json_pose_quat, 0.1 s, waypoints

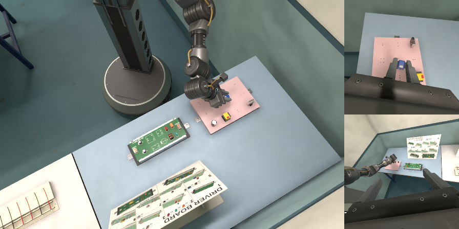R 333 48 613, 28 78 -56, 92 -39 -9, 110. L 320 678 91, -33 58 -74, 87 49 0, 23. Camera 787 626 1037, -33 -16 -93, -26 96 -7
{"right": {"position": [0.333, 0.048, 0.613], "rotation": [0.291, -0.749, -0.470, -0.367], "gripper": 0.110}, "left": {"position": [0.320, 0.678, 0.091], "rotation": [0.311, -0.470, -0.806, -0.180], "gripper": 0.023}}

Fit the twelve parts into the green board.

{"right": {"position": [0.334, 0.047, 0.613]}, "left": {"position": [0.332, 0.665, 0.096], "rotation": [0.293, -0.536, -0.765, -0.205], "gripper": 0.000}}
